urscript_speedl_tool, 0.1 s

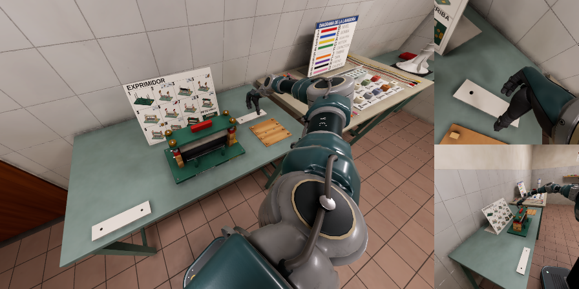R 198 544 709, 1 100 -1, -47 2 88, 58, tips 9 -21 119, 21 52 124, 5 52 124, -10 40 66, -22 39 59. Base. Head -43 52. Camera 604, 0 79 62, 100 0 0

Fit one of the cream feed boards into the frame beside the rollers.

speedl(in_tool([0.006, 0.020, 0.096, 0.00, 0.00, 0.00]), a=5)
rq_move(102)
set_thumb([0.000, 0.000, 0.000])
set_index([0.000, 0.000, 0.000])
set_middle([0.000, 0.000, 0.000])
set_ring([0.000, 0.000, 0.000])
set_little([0.000, 0.000, 0.000])
set_base([0.000, 0.000, 0.00])
set_head([0.00, 0.00])
